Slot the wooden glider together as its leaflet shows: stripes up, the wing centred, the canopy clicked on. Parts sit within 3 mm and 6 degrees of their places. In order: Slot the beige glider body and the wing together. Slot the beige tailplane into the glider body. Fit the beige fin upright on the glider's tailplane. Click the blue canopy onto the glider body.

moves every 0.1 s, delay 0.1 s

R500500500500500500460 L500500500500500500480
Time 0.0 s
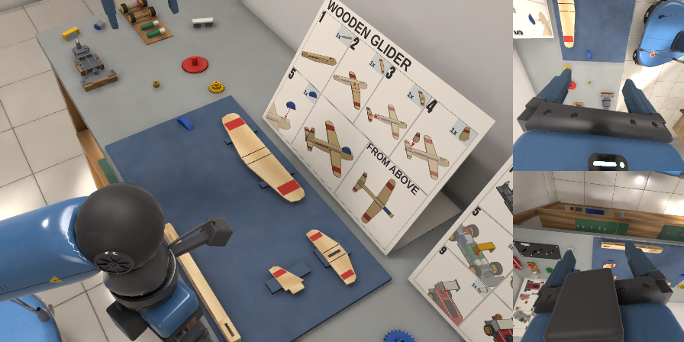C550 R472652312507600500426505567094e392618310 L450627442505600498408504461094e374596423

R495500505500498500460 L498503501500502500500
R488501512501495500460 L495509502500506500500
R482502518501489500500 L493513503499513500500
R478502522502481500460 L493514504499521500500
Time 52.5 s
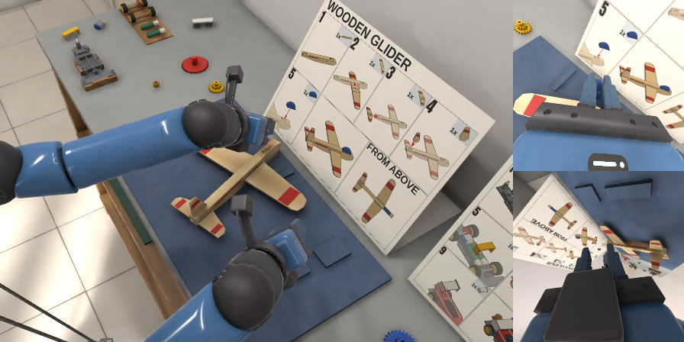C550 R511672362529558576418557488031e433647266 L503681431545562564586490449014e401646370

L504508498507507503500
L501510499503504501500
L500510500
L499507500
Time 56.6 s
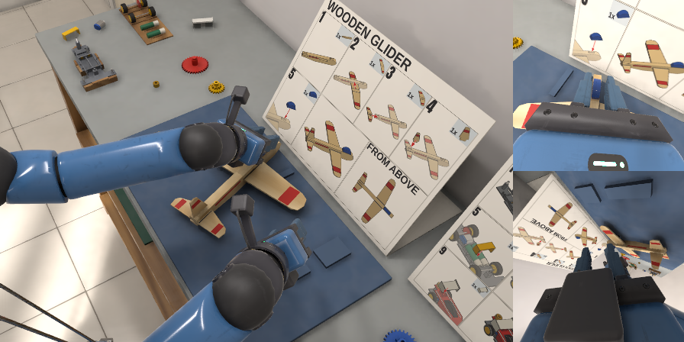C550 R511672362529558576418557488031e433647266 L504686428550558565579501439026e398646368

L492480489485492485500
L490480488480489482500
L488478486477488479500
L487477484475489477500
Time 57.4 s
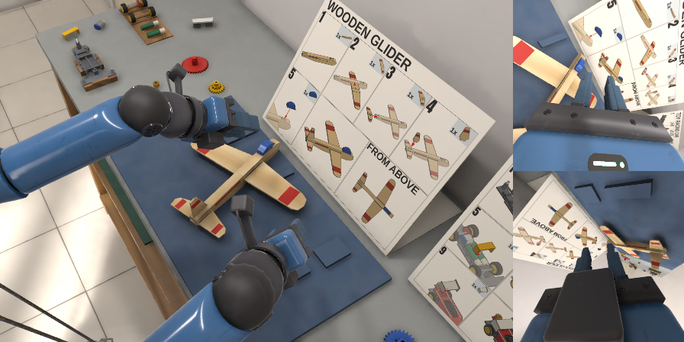C550 R511672362529558576418557488031e433647266 L494667416568559544571431484026e381647363

L492483489486497488500
L492485491490498492500
L493488493495499496500
L495492495498500499500
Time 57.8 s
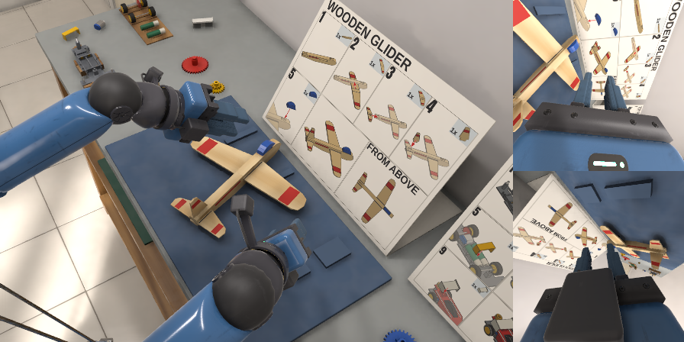C550 R511672362529558576418557488031e433647266 L490659411576555535557418506026e374647361

hold
L500500500500500500500
hold
L500500500
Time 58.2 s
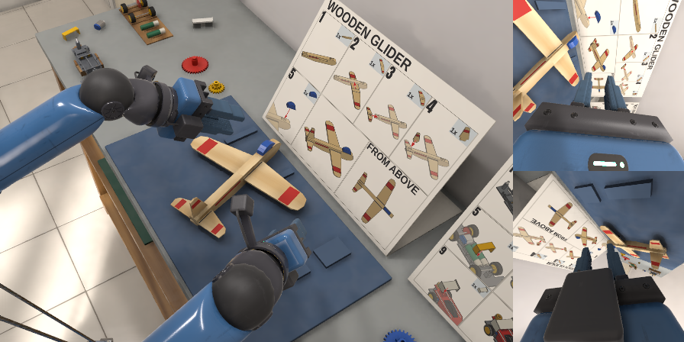C550 R511672362529558576418557488031e433647266 L489657409577555534556417508026e373647360

hold
hold
hold
hold
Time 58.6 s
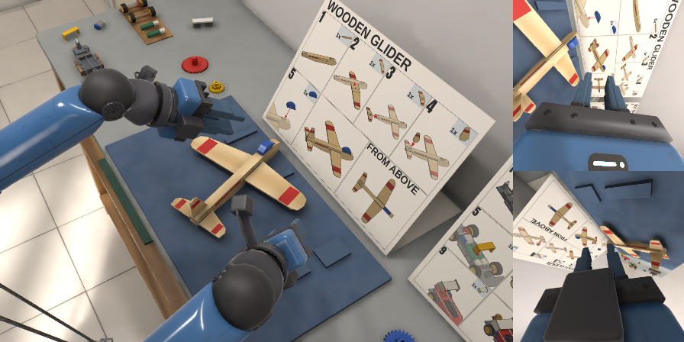C550 R511672362529558576418557488031e433647266 L489657409577555534556417507026e373647360

hold
hold
hold
hold
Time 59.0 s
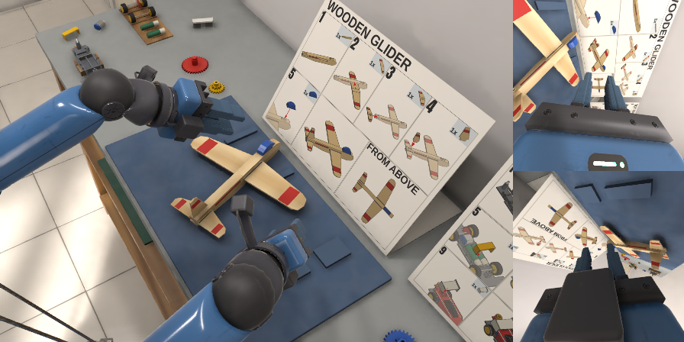C550 R511672362529558576418557488031e433647266 L489657409577555534556417507026e373647360

done
